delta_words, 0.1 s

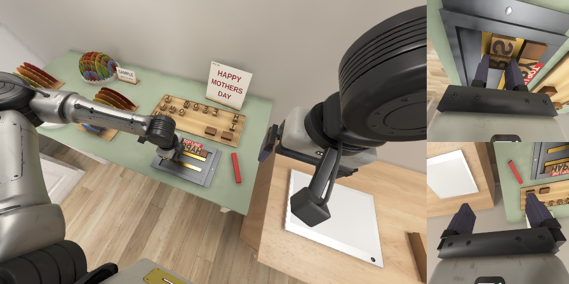R 146 248 94, 0 100 0, -93 0 36, 94. L -154 532 230, 0 100 0, 35 0 94, 31. Camera 566, 0 88 47, 100 0 0

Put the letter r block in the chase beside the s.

R right 0 L left 4 down 3 away 2 open 15
